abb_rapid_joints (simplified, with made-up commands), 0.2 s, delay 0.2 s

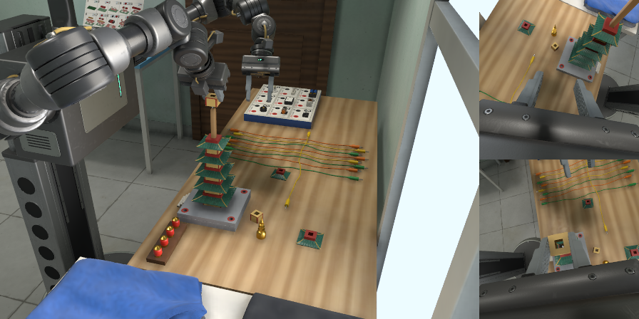R joints 120 27 -92 113 -46 26 -74, 448 8 358, -1 63 -78, 100 2 0, 30. L joints 120 52 -107 111 -48 29 -95, 520 199 288, 12 -62 -78, -98 -19 0, 51. Torso joints 648. Base. Camera 803 -933 762, -25 82 -51, 96 29 1
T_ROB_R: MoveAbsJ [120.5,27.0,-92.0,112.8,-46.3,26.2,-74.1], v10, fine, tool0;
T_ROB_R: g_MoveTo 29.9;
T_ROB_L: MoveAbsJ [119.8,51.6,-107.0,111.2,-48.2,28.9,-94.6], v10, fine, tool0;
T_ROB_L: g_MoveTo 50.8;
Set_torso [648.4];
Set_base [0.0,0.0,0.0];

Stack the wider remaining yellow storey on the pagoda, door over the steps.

T_ROB_R: MoveAbsJ [115.1,27.3,-94.1,116.2,-45.1,19.4,-76.2], v200, fine, tool0;
T_ROB_R: g_MoveTo 0.2;
T_ROB_L: MoveAbsJ [119.8,51.6,-107.0,111.1,-48.2,28.9,-94.6], v10, fine, tool0;
